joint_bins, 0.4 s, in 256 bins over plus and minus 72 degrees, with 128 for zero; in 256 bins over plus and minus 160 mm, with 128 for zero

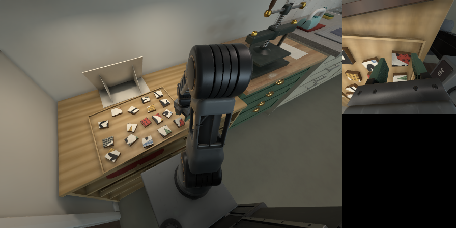R joints 22 12 134 -1 34 51, 357 -123 64, 0 -1 -100, -95 -30 0, 56. Torso joints 448. Base. Head -27 54. Camera 5 133 666, 52 -27 -81, -46 -89 0

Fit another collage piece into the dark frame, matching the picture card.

97 124 134 128 126 158 153 128 128 128 128 128 128
